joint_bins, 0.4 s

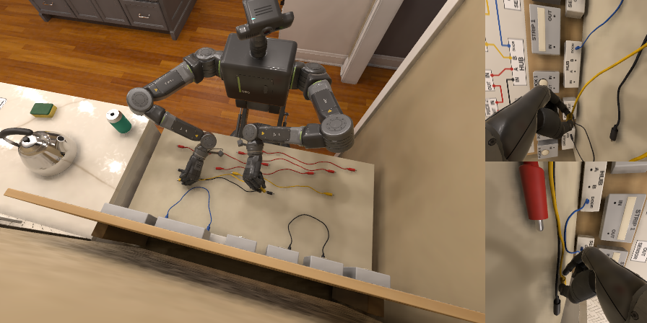R joints 103 38 -126 123 17 -93 64, 503 -242 10, 35 -71 -61, 92 38 8, 8, tips 12 30 124, 15 63 125, 6 44 74, -10 40 66, -22 39 60. L joints 115 21 -116 124 37 -98 69, 497 114 112, 42 62 -66, -89 43 -17, 2, tips 13 -34 125, 16 -57 126, 6 -44 68, -10 -42 61, -22 -40 55. Torso joints 217. Base. Camera 783 148 1013, -39 -13 -91, -24 97 -4

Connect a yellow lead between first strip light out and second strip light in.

128 128 128 128 128 128 128 6 128 132 127 129 124 128 128 128 128 128 128 128 128 128 128 128 128 128 128 128 128 128 0 128 128 128 128 128 128 128 128 128 128 128 128 128 128 128 128 128 128 128
